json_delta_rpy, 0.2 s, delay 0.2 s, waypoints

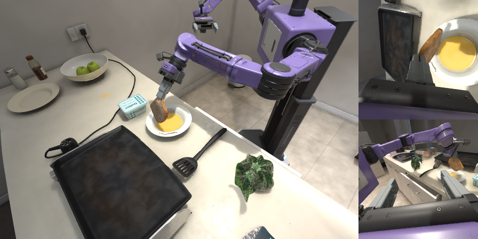R 437 -58 268, -14 99 -7, 99 14 6, 94. L 631 357 178, 49 51 -71, -49 -51 -71, 2. Camera 493 931 622, 9 -70 -71, -100 -6 -7

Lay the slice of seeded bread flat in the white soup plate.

{"right": {"position": {"x": -0.3, "y": 0.0, "z": 0.2}}, "left": {"position": {"x": -7.2, "y": -2.6, "z": -35.8}, "rotation": {"roll": 0.2, "pitch": 0.4, "yaw": 0.4}, "grip": 0.06}}
